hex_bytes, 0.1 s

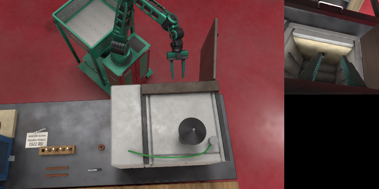R 220 1388 619, 8 69 -72, 99 1 12, 57. Camera 1632, -1 94 33, 100 1 0

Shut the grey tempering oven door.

7D589F7077B68197C38EE
